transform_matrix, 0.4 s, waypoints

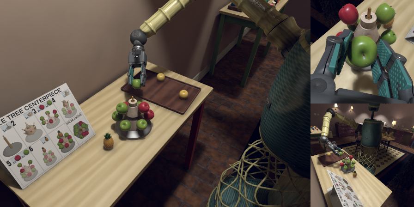R 766 -102 191, -16 79 -59, 98 5 -20, 44. Camera 514 808 866, 13 -75 -65, -98 -20 3
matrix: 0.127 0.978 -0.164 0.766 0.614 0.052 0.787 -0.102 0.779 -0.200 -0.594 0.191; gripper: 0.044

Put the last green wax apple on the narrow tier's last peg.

matrix: 0.138 0.979 -0.152 0.778 0.587 0.043 0.809 -0.073 0.798 -0.201 -0.568 0.181; gripper: 0.036
